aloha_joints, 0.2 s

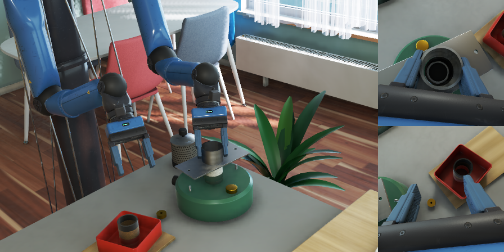R joints -5 1 115 -18 -79 -155, 559 -244 181, 61 -26 -75, -39 -92 0, 72. L joints -19 20 86 18 -66 154, 639 -45 161, 50 -47 -72, -69 -73 0, 59. Torso joints 757. Base. Camera 1571 -999 912, -65 61 -45, 71 70 -7
[-0.336, 0.345, 1.499, 0.311, -1.148, 2.695, 0.63, -0.081, 0.021, 2.015, -0.314, -1.383, -2.704, 0.77, 0.757, 0.000, 0.000, 0.000]

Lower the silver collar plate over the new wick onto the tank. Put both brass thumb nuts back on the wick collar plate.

[-0.337, 0.338, 1.499, 0.308, -1.141, 2.694, 0.52, -0.080, 0.022, 2.014, -0.314, -1.383, -2.705, 0.77, 0.756, 0.000, 0.000, -0.001]
